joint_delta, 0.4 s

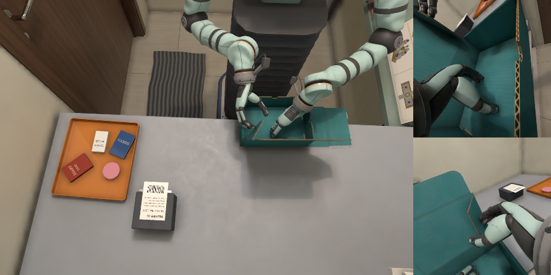R joints 8 14 -29 120 7 -73 126, 465 -78 1022, 55 68 -49, 74 -67 -10, 41, tips 12 13 105, 17 68 106, 3 65 105. L joints 28 23 -49 96 45 -68 33, 418 25 865, 1 1 -100, -73 68 0, 64, tips 13 -1 104, 18 -77 105, 3 -79 105. Torso joints 369. Base. Camera 797 -204 1779, -33 -3 -94, -6 100 -1

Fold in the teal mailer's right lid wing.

R559605485460660625414497t500500500i501495499m500500500 L506495493476519488496485t500500500i499500500m501510502 B500500500
